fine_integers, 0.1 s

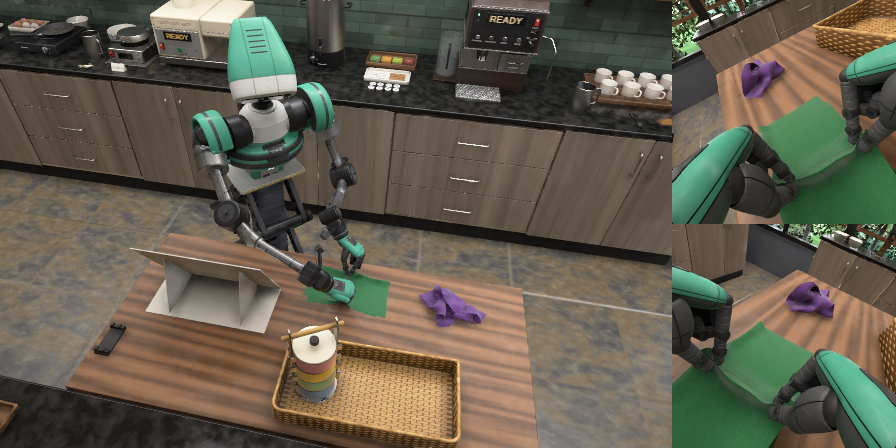R 601 -30 841, -25 18 -95, 61 79 -2, 0, tips 17 37 126, 18 51 126, 7 45 63, -10 41 56, -22 41 51. L 527 51 839, 17 -23 -96, -79 -61 1, 0, tips 15 -35 125, 18 -49 125, 6 -45 63, -10 -41 57, -21 -40 52. Base. Camera 1437 -627 2103, -61 41 -67, 55 83 1
60111,-3045,84059,-9260,-26827,-1219,0,1681,3655,12623,1796,5104,12563,651,4484,6271,-985,4137,5640,-2160,4132,5107,52740,5057,83926,26748,-13150,3945,0,1546,-3532,12464,1782,-4941,12513,643,-4462,6333,-1015,-4114,5707,-2142,-4024,5190,0,0,0

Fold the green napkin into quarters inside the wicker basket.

60075,-3021,84702,-9240,-26815,-1236,18,1581,5255,12123,1837,3994,12154,653,4468,6244,-985,4337,5540,-2146,4197,5040,52741,5049,84607,26749,-13155,3933,0,1537,-4732,12163,1855,-3939,12110,645,-4484,6253,-1044,-4122,5693,-2089,-4018,5183,-11,-3,-2
